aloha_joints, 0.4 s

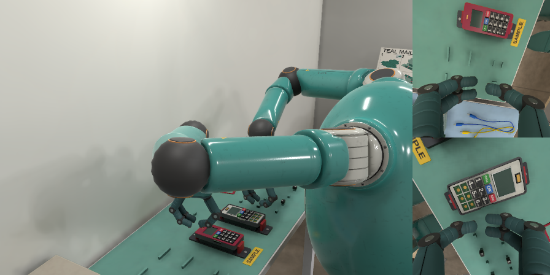R joints 86 41 -86 121 -104 78 -63, 316 -48 850, 1 1 -100, 95 -30 1, 12, tips 0 -15 130, 12 14 130, -12 13 130. L joints 88 81 -82 129 -87 76 -105, 348 250 940, -1 0 -100, -99 -14 1, 12, tips 0 15 130, 12 -14 130, -12 -14 130. Torso joints 480. Base. Camera -147 1015 1555, 48 -79 -39, -86 -51 -2
[1.529, 1.421, -1.426, 2.259, -1.525, 1.332, -1.841, 0.09, 0.000, 0.015, 0.130, 0.012, -0.014, 0.130, -0.012, -0.014, 0.130, 1.493, 0.711, -1.507, 2.120, -1.820, 1.354, -1.095, 0.09, 0.000, -0.015, 0.130, 0.012, 0.014, 0.130, -0.012, 0.013, 0.130, 0.480, 0.000, 0.000, 0.000]

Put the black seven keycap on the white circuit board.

[1.529, 1.422, -1.426, 2.259, -1.525, 1.332, -1.841, 0.09, 0.000, 0.016, 0.130, 0.012, -0.014, 0.130, -0.012, -0.014, 0.130, 1.334, 1.097, -1.461, 2.360, -1.880, 1.333, -0.557, 0.09, 0.000, -0.015, 0.130, 0.012, 0.014, 0.130, -0.012, 0.014, 0.130, 0.480, 0.000, 0.000, 0.000]
